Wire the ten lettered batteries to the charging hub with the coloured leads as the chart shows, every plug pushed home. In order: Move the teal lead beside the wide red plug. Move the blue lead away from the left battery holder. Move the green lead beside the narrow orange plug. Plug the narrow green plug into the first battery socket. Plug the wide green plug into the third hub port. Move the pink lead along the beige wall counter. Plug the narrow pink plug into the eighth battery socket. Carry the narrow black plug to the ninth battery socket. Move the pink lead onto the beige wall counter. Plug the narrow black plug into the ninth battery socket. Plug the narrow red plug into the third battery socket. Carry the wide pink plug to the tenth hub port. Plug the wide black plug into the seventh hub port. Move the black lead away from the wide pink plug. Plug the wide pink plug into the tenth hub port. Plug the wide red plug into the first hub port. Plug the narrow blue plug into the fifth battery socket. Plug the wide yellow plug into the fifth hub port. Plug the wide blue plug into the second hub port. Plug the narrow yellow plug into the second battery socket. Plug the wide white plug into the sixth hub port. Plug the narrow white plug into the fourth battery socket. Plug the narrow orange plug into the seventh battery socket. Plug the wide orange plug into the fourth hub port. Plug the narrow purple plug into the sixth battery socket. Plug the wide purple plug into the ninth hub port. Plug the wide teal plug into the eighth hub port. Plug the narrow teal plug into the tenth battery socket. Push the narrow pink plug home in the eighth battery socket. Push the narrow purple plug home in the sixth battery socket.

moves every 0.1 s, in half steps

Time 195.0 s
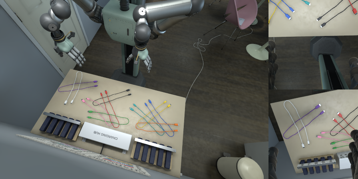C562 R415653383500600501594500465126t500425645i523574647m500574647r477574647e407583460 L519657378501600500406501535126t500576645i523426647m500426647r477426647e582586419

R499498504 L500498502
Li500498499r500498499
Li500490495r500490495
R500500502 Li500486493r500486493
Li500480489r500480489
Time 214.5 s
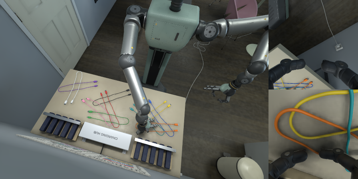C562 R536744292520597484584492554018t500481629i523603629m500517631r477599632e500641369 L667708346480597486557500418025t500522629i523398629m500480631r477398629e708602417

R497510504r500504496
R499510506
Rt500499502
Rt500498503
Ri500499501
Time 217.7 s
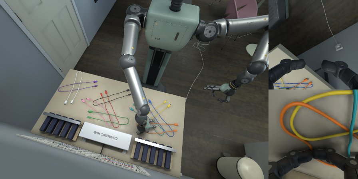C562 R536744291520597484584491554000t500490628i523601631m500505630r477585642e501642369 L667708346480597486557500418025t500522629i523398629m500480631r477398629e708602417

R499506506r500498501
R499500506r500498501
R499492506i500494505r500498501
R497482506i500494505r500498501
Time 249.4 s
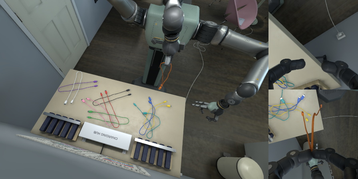C562 R560628360525597498541492591000t500490629i523588640m500505631r477590639e476563407 L641710314480597487556500417025t500522629i523397629m500479631r477397629e698624377

R555512525r500501499e531498483 L567486514
R541514521r500500499 L541492510
R530514515 L516494504
R517510509r500498501
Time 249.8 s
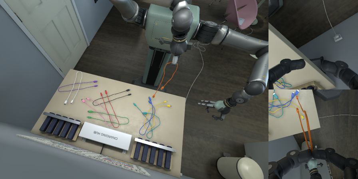C562 R569631364525597498541491591000t500490629i523588640m500505631r477590638e481563404 L648709315479597486556500417025t500522629i523397629m500479631r477397629e703625385

L498498502
R499500504
hold
hold
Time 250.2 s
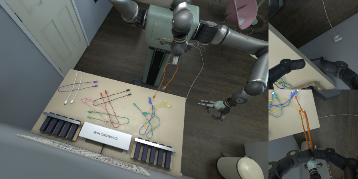C562 R569631364526597498541491591000t500490629i523588640m500505631r477588640e482563403 L648709315480597486557500418025t500522629i523397629m500479631r477397629e703625385

hold
hold
R495500503 L496498501
hold
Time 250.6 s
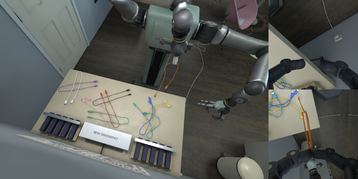C562 R569631364526597498541491591000t500490629i523588640m500505631r477588640e482563403 L648709315480597486557500418025t500522629i523397629m500479631r477397629e703625384

L498496502
hold
hold
hold
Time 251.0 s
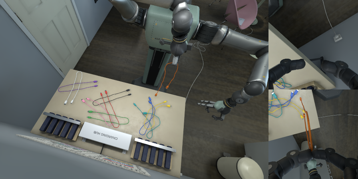C562 R569631364526597498541491591000t500490629i523588640m500505631r477588640e481563403 L648709315480597486557500418025t500522629i523397629m500479631r477397629e702625384

hold
hold
hold
hold
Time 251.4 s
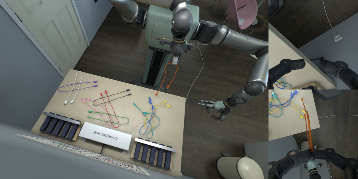C562 R569631364526597498541491591000t500490629i523588640m500505631r477588640e482563403 L648709314480597486557500418025t500522629i523397629m500479631r477397629e702625384

hold
hold
hold
hold
